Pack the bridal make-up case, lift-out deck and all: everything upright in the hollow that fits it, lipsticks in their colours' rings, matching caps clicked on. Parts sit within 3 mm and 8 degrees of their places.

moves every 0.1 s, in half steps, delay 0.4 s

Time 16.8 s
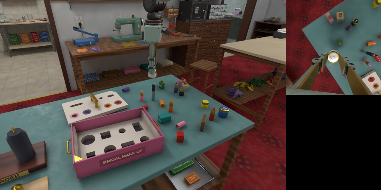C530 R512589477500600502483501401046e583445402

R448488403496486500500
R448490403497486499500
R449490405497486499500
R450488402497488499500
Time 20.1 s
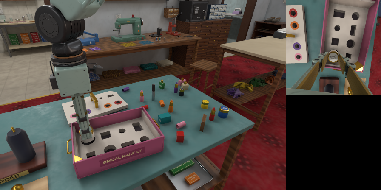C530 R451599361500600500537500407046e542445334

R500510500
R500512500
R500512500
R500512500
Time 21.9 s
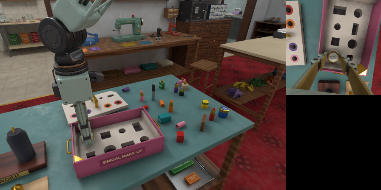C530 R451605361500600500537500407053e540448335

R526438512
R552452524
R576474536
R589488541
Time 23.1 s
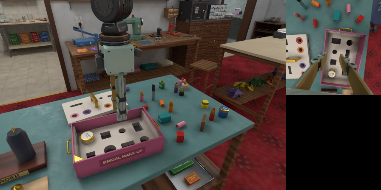C530 R485589377498600500536501407053e561416346

R593514544
R585526541
R567536532500502496500
R544540521
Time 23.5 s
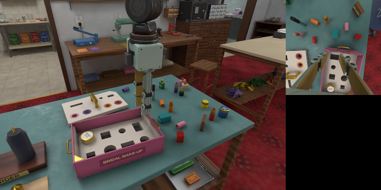C530 R508590388498600500536501407053e570410355

R520536510
R508528503
R503514501
hold
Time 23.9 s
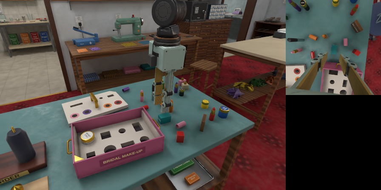C530 R523597395499600500536500407053e574411363

hold
hold
R500508500500502500490
R500516500500504500500
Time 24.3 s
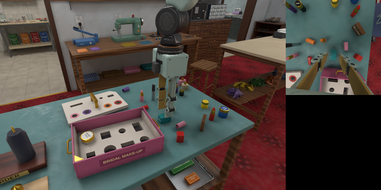C530 R524601395500600500536500407053e573413364

R500524500
R500526500
R500522500
R500514500
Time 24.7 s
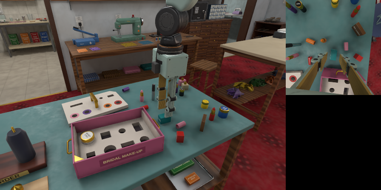C530 R524602395500600500535500406051e572415365

R500506500
hold
hold
hold
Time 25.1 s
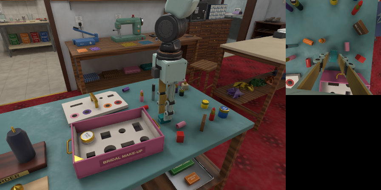C530 R524607395500600500534500406043e570418366

R500500500500500500479
hold
hold
hold
hold
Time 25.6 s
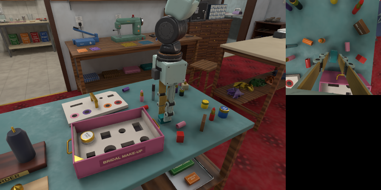C530 R524607395500600500534500406041e570418366

hold
R500496500500500500492
R500484500
R500466500500502500500
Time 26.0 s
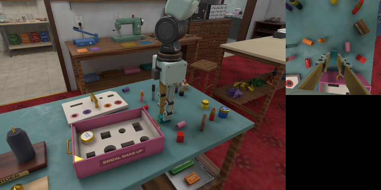C530 R524607395500600500534500406028e570418366

R496440497500506500500
R491420495500512500500
R485422492499524498500
R479438488498532496500
R475462485496536497500
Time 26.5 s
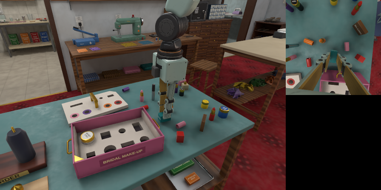C530 R524600395499600501532501405028e573413364

R472476485499538498500
R473488486500538500500
R473494486501538502500
R475498485499538503500
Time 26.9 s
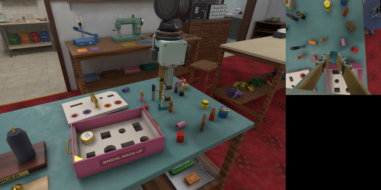C530 R521587393500600500514500401028e577404358

R475500485498538501500
R475500485500538500500
R473500486500538500500
R475498485501538502500
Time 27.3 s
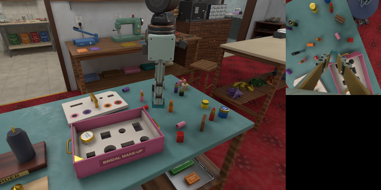C530 R514584390500600500481500402028e575405355

R475500485499538503500
R475500485499538503500
R473500486500536500500
R475500485500536500500
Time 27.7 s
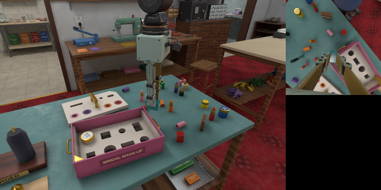C530 R509584387500600500454500411028e572406353

R475502485500538500500
R474506488499538503500
R473512486499538503500
R476522487501536502500
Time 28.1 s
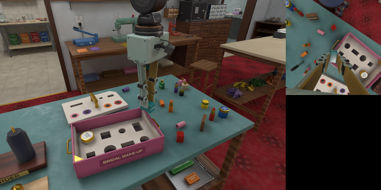C530 R504584384500600500433500426028e569408350

R479534488500532500500
R484550490500524500500
R490558494499514503500
R496550497
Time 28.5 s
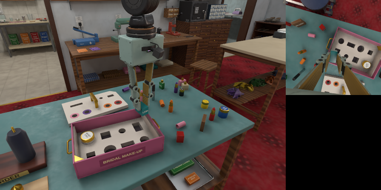C530 R498586381500600500414500448028e566411348

R498532501
R500512500501500502500
R500504500
hold
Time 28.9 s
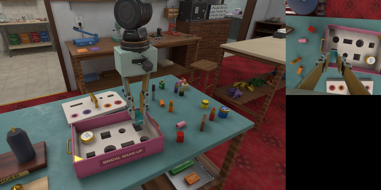C530 R495598379500600500407500462028e560420350

hold
hold
R500502500
R500506500
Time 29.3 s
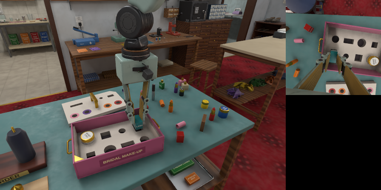C530 R495600379499600500407500462028e560421350

R500510500
R500512500
R500512500
R500510500
R500510500
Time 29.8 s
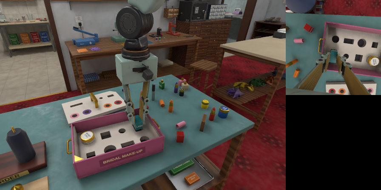C530 R495601379500600500407500462028e559422350

R500512500
R500512500
R500512500
R500508500
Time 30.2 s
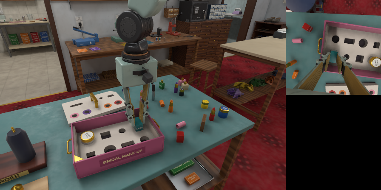C530 R495603379500600500407500462028e559423350

R500504500
hold
R500500500
hold
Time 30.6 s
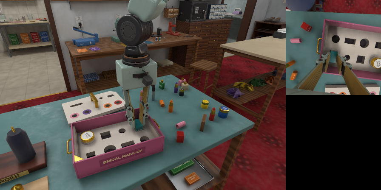C530 R495606379500600500407500462028e558425351

R500500500499500498510
R500500500499500498506
hold
hold
hold
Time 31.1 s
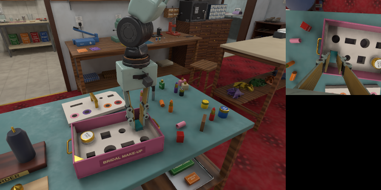C530 R495606379500600500407500462028e558425351

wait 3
R500484500
R500466500
R504440500
R511428504500498500500
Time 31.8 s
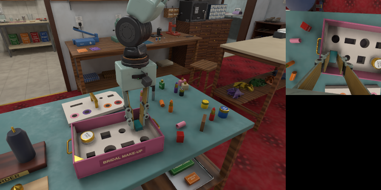C530 R495606379500600500407500462034e557425351

R538430510500492500500
R569448518499488498500
R592474524499484498500
R603490528499482498500
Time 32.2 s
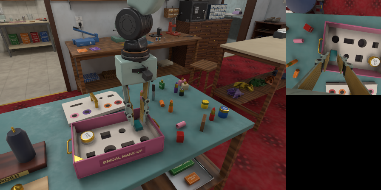C530 R496595380500600500408500462034e562417349

R610500529499480498500
R610504529498480496500
R610506529500480496500
R608506530500480496500
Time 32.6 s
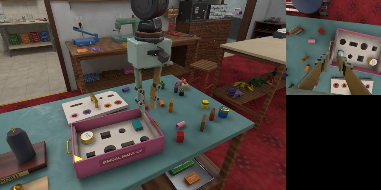C530 R511587383499600500412499453034e573405353

R607506528500480496500
R610506529500482496500
R609506527500482496500
R609504527500480496500
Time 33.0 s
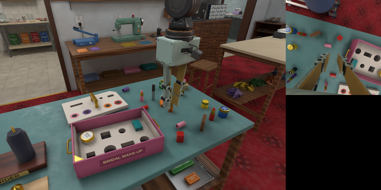C530 R537588390498600500421499438034e584399360

R608506530500480496500
R608508530500482496500
R605510529501482497500
R599516525501482497500
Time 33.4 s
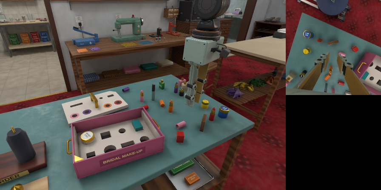C530 R558589395498600500430499429034e595394369

R581526520500484496500
R559532516500490496500
R534532510500494496500
R517526503
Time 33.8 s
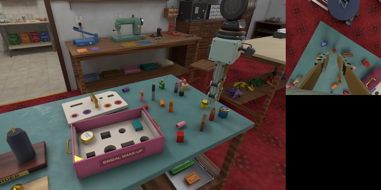C530 R584592402498600500442499418034e606393379

R504514500
hold
hold
R498502501
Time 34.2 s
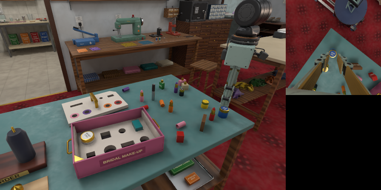C530 R592597404499600500447499415034e608398386

hold
R500500500
R500500500500500500519
R500502500
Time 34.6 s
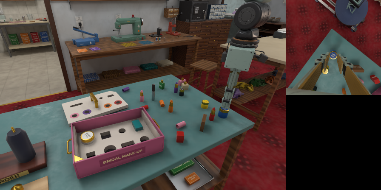C530 R592598404500600500447500415034e607398386

R500508500
R500516500
R501526502
R501534502
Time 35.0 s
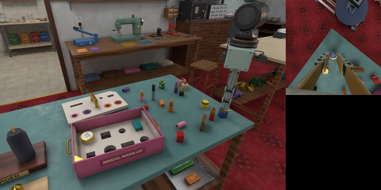C530 R592599404500600500447500415045e607398386

R500534500
R499526498
R500514500
hold
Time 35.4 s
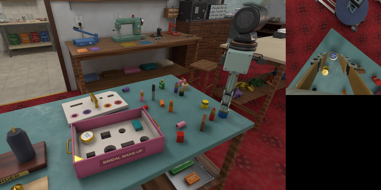C530 R592603404500600500447500415053e605403389

R500502500
hold
hold
R502500499500500500479
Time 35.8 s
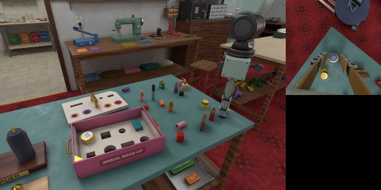C530 R592608404500600500447500415053e603406391

hold
R500500500
hold
hold
hold
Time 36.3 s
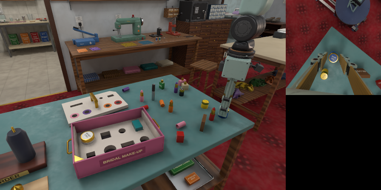C530 R593608404500600500447500415049e603406391

R500492500500500500492
R500476500
R497450499
R489424496
R473414486
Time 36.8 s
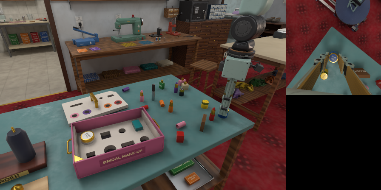C530 R592607404500600500447500415038e604406391

R451416477499502498500
R429436468
R412464461497502499500
R398488456498502501500
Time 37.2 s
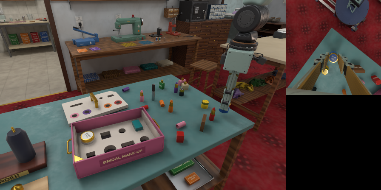C530 R590593403499600500447500415038e608394382

R398500454
R398502452499502503500
R398504452
R397506453498504505500
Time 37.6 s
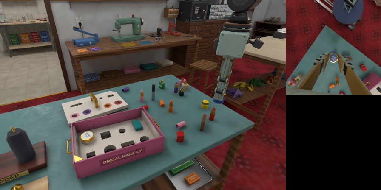C530 R572584395502600500445501417038e601388368

R398506454
R399506453497502504500
R399504453
R399504453500502504500
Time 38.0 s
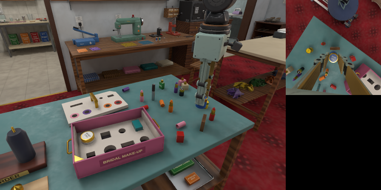C530 R553584386502600501444502417038e589392358

R398506452500504504500
R397504453
R397506453497502504500
R398506454498502505500
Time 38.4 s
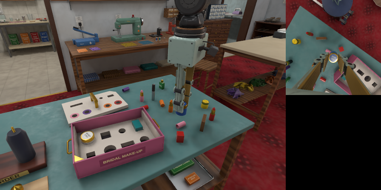C530 R529585376502600500442502418038e578397349

R398506454
R399506453500502504500
R399506453
R400516455500504504500
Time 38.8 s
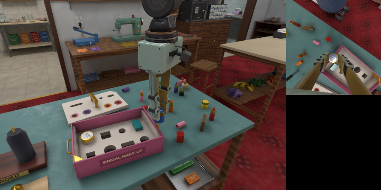C530 R510586367502600500440501420038e568404340

R406528457
R423542464
R448552476
R471550487
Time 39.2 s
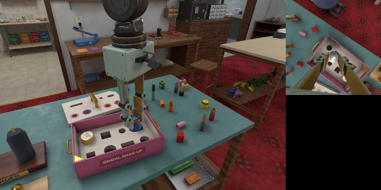C530 R485587356502600500439502421038e558414332

R488538497
R497522499
R501510502499502503500
hold
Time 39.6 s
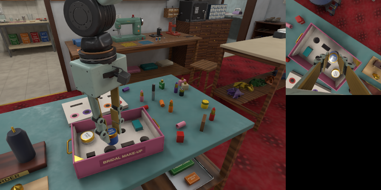C530 R473596350502600500438502421038e549426329

hold
hold
hold
R502504499
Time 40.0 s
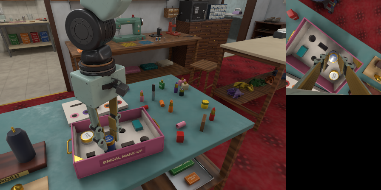C530 R473600350500600500438500422038e549427329

R502508499501500502500
R500510500
R500510500
R500512500
R500512500
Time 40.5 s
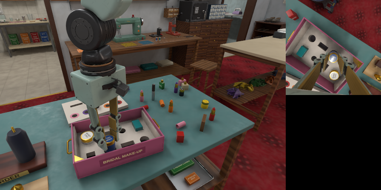C530 R473601350500600500438500422038e548428329

R500510500
R500510500
R500512500
R500510500
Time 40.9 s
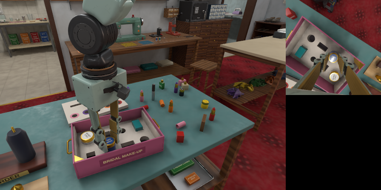C530 R473603350499600500438500422038e548429329

R500506500
hold
hold
hold
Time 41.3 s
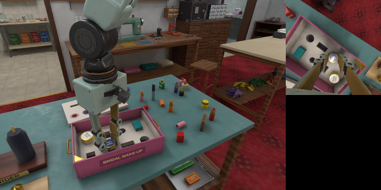C530 R473606350499600500438500422038e547431330

R500498500500500500510
R500500500500500500509
hold
hold
hold
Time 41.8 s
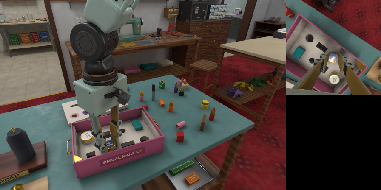C530 R473606350499600500438500422040e547431330

hold
R500484500
R501466502
R505448506500502500500
R511444514
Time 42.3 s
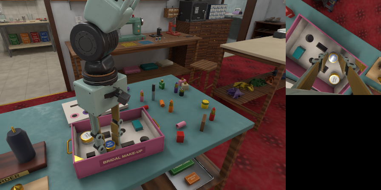C530 R473606350499600500438500422048e547431330

R530450539499508498500
R548462566499512498500
R559480585499516498500
R565492588499516498500
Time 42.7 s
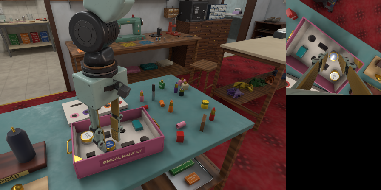C530 R474598351499600501437500422048e551424330

R566498590499518498500
R566498590501518497500
R568498589501516497500
R565500588501516497500
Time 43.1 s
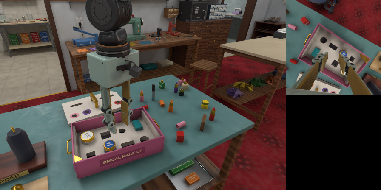C530 R486591367499600500429499430048e559417340

R566500590501516497500
R565500588502518499500
R565498588502518499500
R565498588501516497500
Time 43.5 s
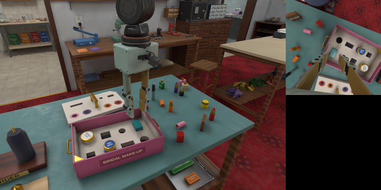C530 R500591387499600500421499439048e567414354

R565498588501516497500
R565500588503518496500
R566500590504518498500
R564500589502516499500
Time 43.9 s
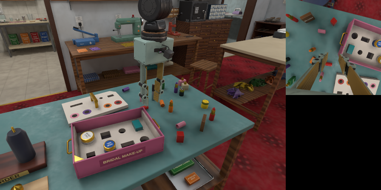C530 R515591406498600499413498450048e576412367

R565498588501516497500
R565500588501516497500
R565500588504516498500
R566500590504516498500
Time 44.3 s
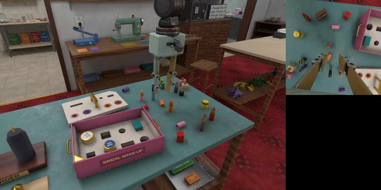C530 R529590425499600499408498462048e585412379

R566498590502518499500
R565500588502518499500
R564504585502516499500
R560510582504516498500
